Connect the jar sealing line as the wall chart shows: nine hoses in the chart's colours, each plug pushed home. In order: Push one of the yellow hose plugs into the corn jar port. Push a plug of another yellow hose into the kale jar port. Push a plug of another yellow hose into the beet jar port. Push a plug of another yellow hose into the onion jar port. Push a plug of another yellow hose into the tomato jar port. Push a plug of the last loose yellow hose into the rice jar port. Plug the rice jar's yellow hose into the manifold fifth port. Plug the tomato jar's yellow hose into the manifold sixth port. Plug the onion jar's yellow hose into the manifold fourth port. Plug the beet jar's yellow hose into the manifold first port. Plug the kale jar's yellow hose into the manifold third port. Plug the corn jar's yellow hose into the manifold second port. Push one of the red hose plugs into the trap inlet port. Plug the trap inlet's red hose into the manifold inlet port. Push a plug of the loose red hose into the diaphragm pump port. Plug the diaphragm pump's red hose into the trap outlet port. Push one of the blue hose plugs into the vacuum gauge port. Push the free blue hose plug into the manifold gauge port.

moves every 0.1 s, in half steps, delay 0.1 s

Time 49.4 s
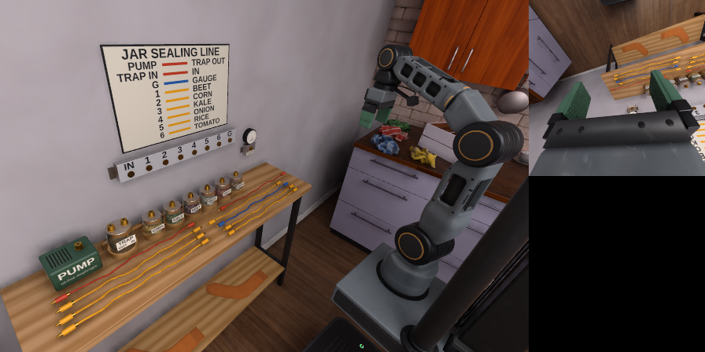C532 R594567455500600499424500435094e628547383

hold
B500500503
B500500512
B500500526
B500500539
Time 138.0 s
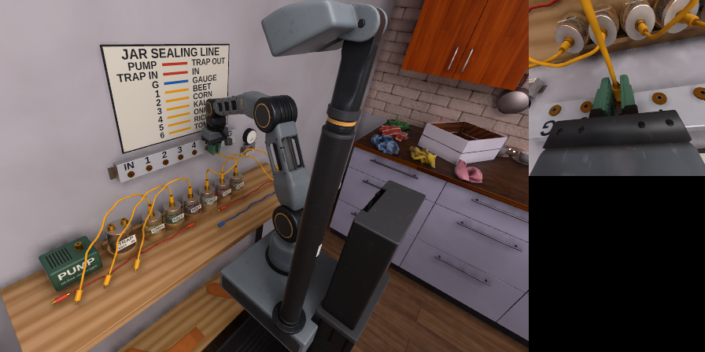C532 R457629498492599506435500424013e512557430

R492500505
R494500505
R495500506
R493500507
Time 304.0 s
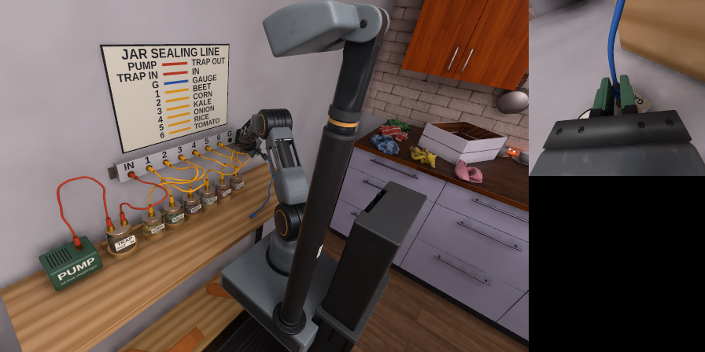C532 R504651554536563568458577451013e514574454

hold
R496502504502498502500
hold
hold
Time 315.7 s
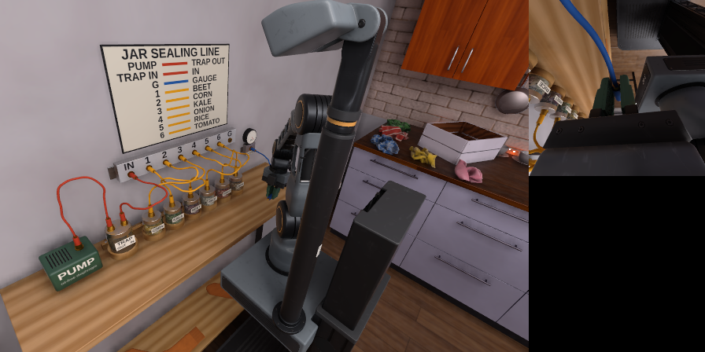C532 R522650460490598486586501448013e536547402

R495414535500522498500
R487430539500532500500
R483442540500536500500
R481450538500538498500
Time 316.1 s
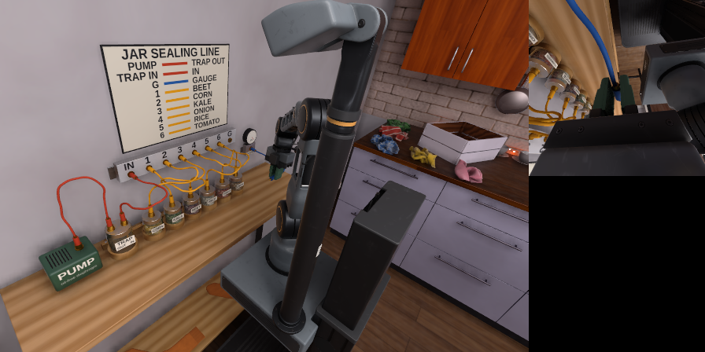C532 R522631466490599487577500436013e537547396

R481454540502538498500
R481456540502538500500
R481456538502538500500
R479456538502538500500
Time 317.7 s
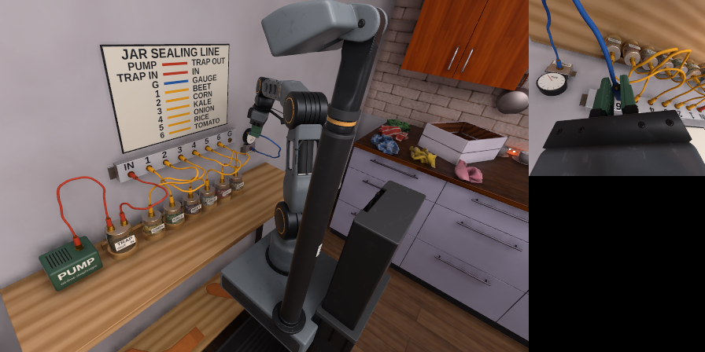C532 R498608503486599504475501403013e530550420

R461530539502538504500
R461534539500536504500
R459538540500536504500
R459546542502530504500
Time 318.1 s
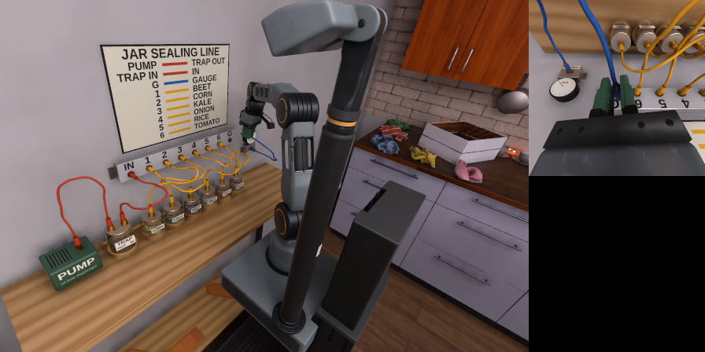C532 R490614512486599509449501414013e526553429

R459556540502520502500
R467556533500510500500
R478550520500504500500
R491534509
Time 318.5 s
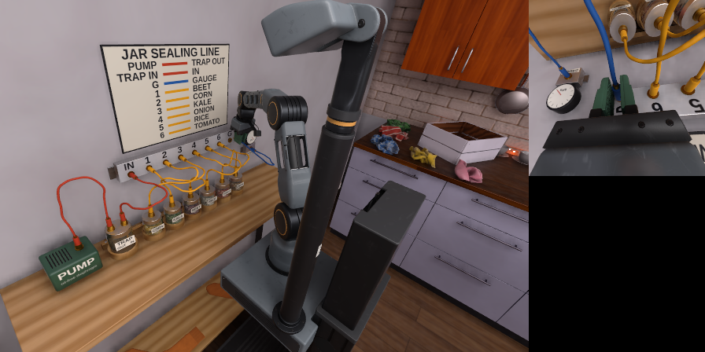C532 R482626520486598512436500424013e521559438

R498514502
hold
hold
hold
hold
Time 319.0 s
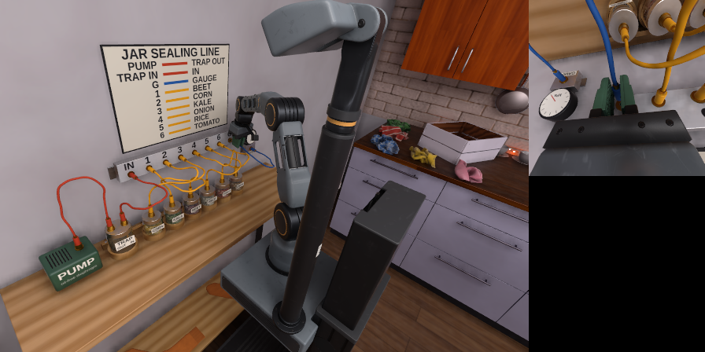C532 R480630521486598512435500424013e520560440

R496498502498500498500
R494496505496502496500
R493496507
R493498507498500498500
R493498507
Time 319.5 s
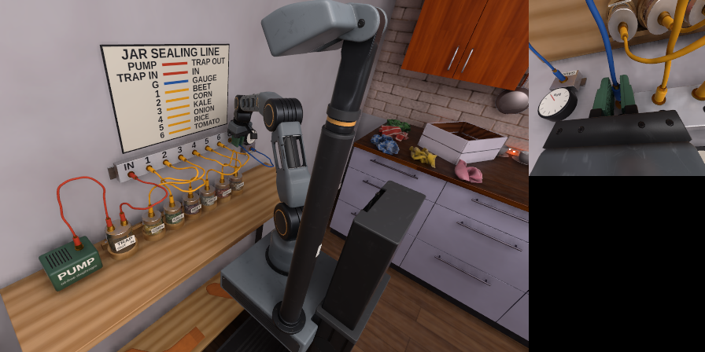C532 R479629522488599510435500424013e519561441

R491500507
R493500507
R493500507
R493500507
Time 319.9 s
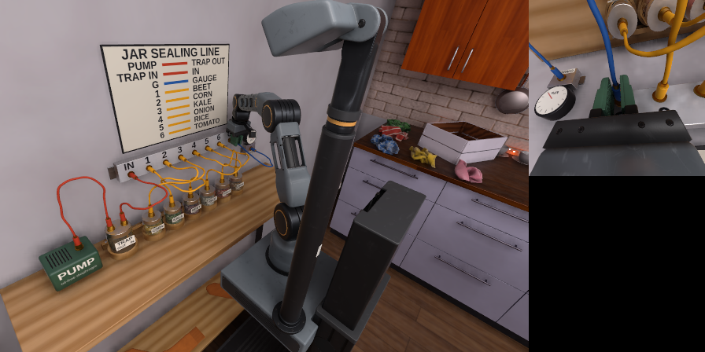C532 R478629523488599510435500424013e518563443

R493500507
R491500507
R491500507
R491500507
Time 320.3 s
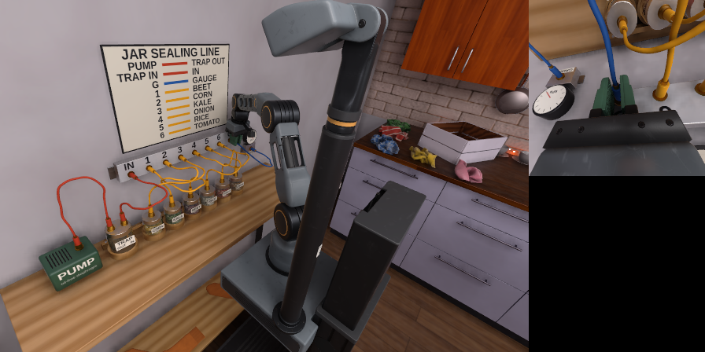C532 R477629524489599509435500424013e517564444

R489500509
R487500509
R485500511
R481500514
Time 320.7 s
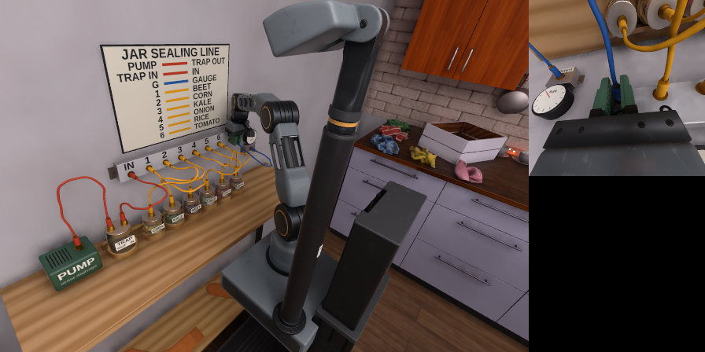C532 R477629524489599509435500424013e517564445

R479500516
R479500516
R496502504500500500500
R496502504502500502500
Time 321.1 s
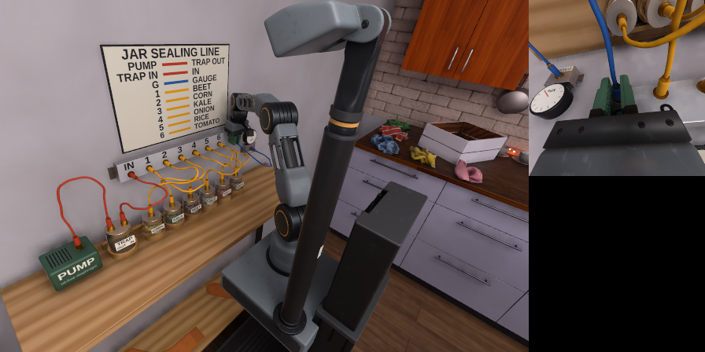C532 R476629525490599508435499424013e516566446

hold
hold
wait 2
R498502502500500500500
hold
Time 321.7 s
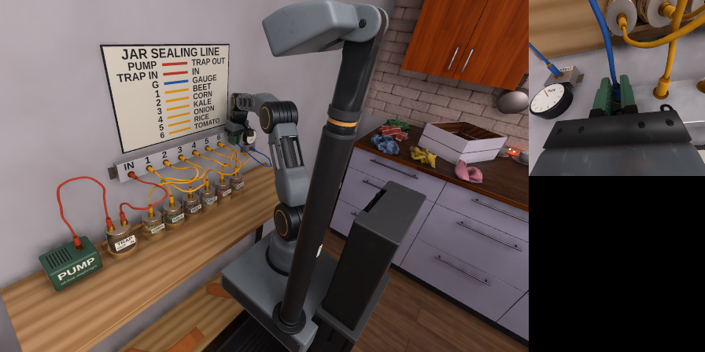C532 R476629525489599509435500424013e516565445

hold
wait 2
R500500500
hold
hold
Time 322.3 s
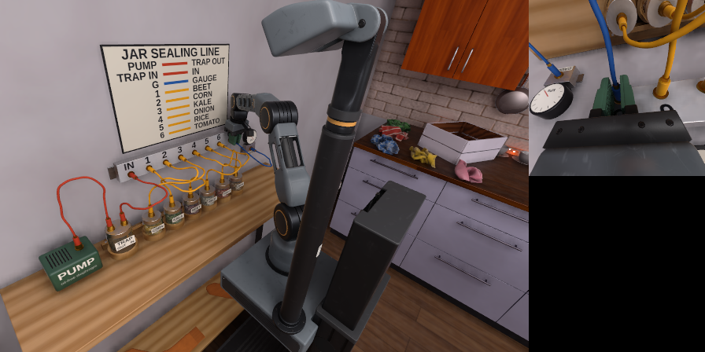C532 R476629525489599509435499424013e516565445

hold
R500500502500500500540
R500500502500500500540
R500500502500500500540
R500500502500500500540
R500500500500500500540
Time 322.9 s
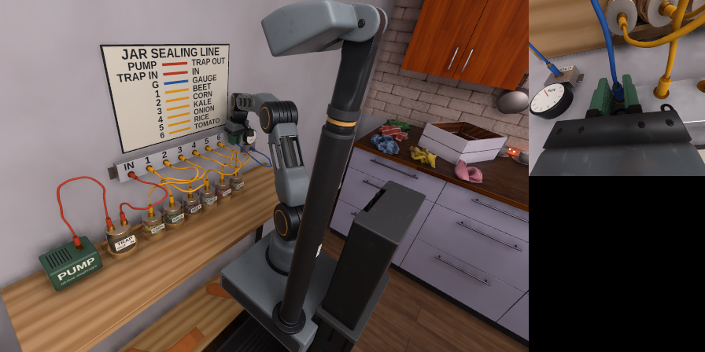C532 R476629525489599509435499424025e516565445

R500500498500500500540
hold
hold
hold
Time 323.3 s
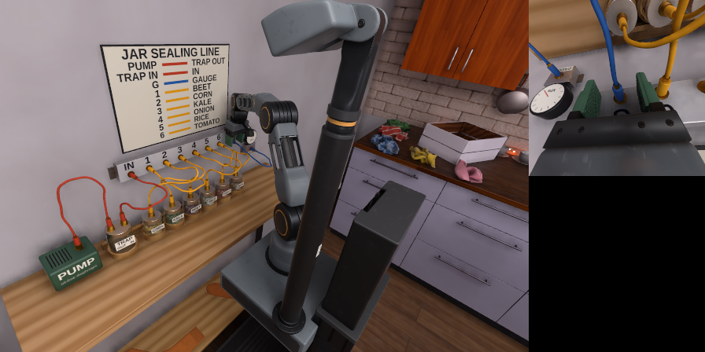C532 R476629525489599509435499424061e516565445

hold
R502494500
R506476495502500502500
R515458487
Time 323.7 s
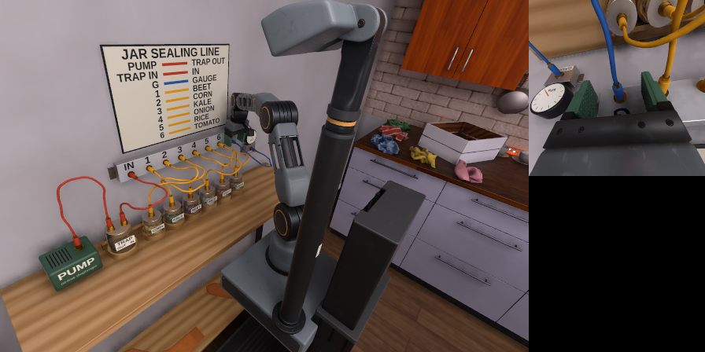C532 R476628525489599509435499424069e517565445

R532446471
R545442460
R554444455
R556452453500500500500
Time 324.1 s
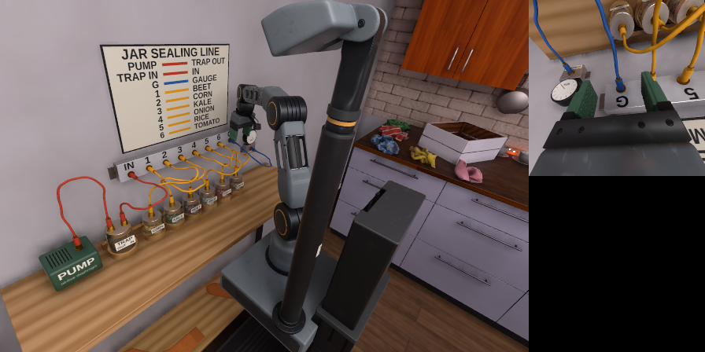C532 R484617518488599510435500424069e521558437

R551460458
R543468462
R534478471
R523484482
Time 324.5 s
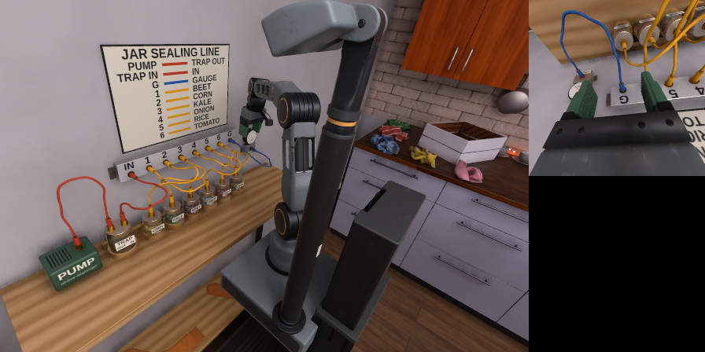C532 R494608510488599510435500424069e527552426

R509492493
hold
R500502500
hold
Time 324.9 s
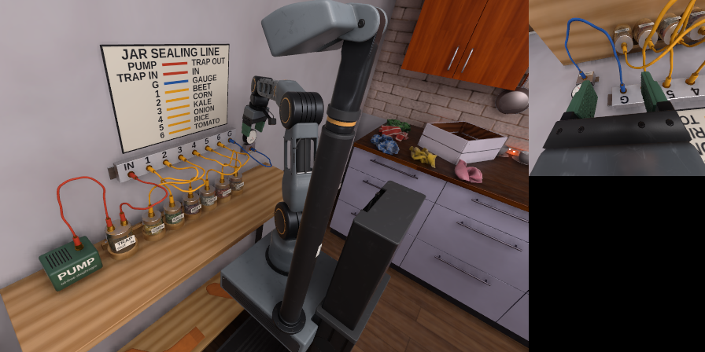C532 R496607508488599510435500424069e529551423

hold
hold
hold
hold
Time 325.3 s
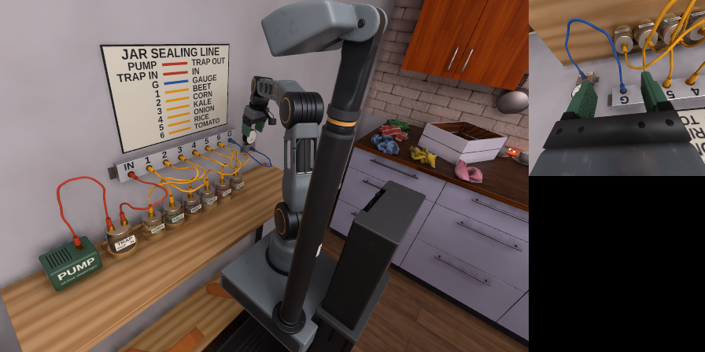C532 R496607508488599510435500424069e529551423

hold
hold
hold
hold
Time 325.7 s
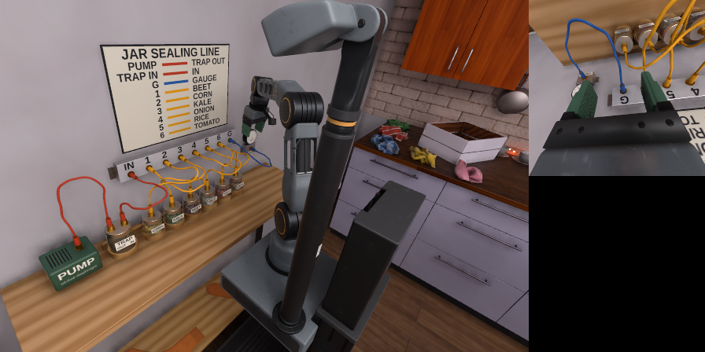C532 R496607508488599510435500424069e529551423

done
